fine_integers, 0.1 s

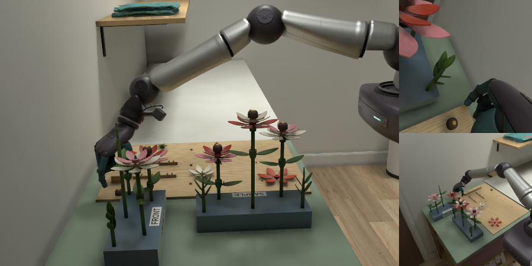R 789 43 53, 0 0 -100, 77 64 0, 36, tips 15 12 124, 15 82 125, 7 44 74, -9 40 66, -21 39 59. Base. Camera 572 1075 532, 0 -94 -33, -100 1 -4
78870,4312,5309,-13303,-28442,-41,3577,1469,1195,12435,1504,8192,12504,656,4353,7422,-945,4007,6579,-2119,3888,5924,0,0,0

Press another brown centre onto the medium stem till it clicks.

78831,4504,5313,-13308,-28439,-40,3585,1478,1186,12424,1510,8234,12487,657,4355,7433,-948,4036,6540,-2097,3877,5922,3,-3,0
